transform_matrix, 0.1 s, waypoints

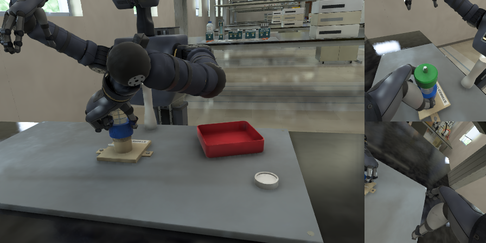R 518 -71 261, 0 0 -100, 100 0 0, 96, tips 15 -12 123, 21 106 124, 4 106 125, -13 107 122, -28 104 102. L 563 201 80, -53 -7 -85, -12 99 0, 54, tips 16 -10 125, 24 -79 126, 6 -79 126, -10 -40 66, -22 -39 60. Camera 1058 588 301, -86 -38 -35, -39 92 -6
right matrix: 0.000 1.000 0.000 0.518 1.000 0.000 0.000 -0.071 0.000 0.000 -1.000 0.261; gripper: 0.096; thumb: 0.015 -0.012 0.123; index: 0.021 0.106 0.124; middle: 0.004 0.106 0.125; ring: -0.013 0.107 0.122; little: -0.028 0.104 0.102
left matrix: -0.841 -0.125 -0.527 0.563 -0.104 0.992 -0.068 0.201 0.531 -0.002 -0.847 0.080; gripper: 0.054; thumb: 0.016 -0.010 0.125; index: 0.024 -0.079 0.126; middle: 0.006 -0.079 0.126; ring: -0.010 -0.040 0.066; little: -0.022 -0.039 0.060

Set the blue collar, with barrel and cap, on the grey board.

right matrix: 0.000 1.000 -0.001 0.518 1.000 0.000 0.001 -0.071 0.001 -0.001 -1.000 0.261
left matrix: -0.831 -0.192 -0.523 0.563 -0.164 0.981 -0.099 0.202 0.532 0.003 -0.847 0.080; gripper: 0.048; thumb: 0.015 -0.018 0.124; index: 0.024 -0.077 0.126; middle: 0.006 -0.075 0.125; little: -0.021 -0.039 0.059
